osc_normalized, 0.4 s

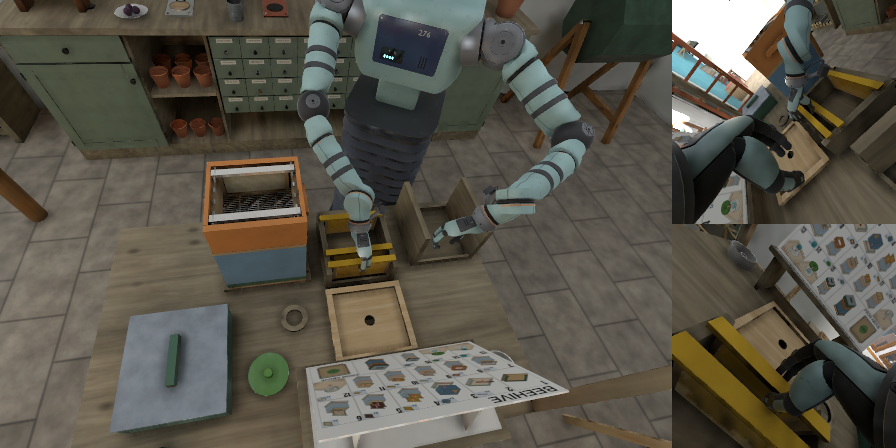R 533 67 104, 0 0 -100, 88 48 0, 26, tips 13 20 104, 18 58 105, 4 59 106. L 489 261 264, 0 0 -100, -49 87 0, 31, tips 12 -18 104, 18 -61 105, 4 -61 105. Base. Camera 1032 82 985, -56 -12 -82, -33 94 8

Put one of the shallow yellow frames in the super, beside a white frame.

[-0.001, 0.005, -0.001, 0.000, 0.000, 0.000, 0.57, 0.000, 0.025, 0.000, 0.000, -0.034, 0.005, 0.000, -0.038, 0.000, 0.000, 0.000, 0.000, 0.000, 0.000, 0.000, 0.23, 0.000, 0.000, 0.000, 0.000, 0.000, 0.000, 0.000, 0.000, 0.000, 0.000, 0.000, 0.000]
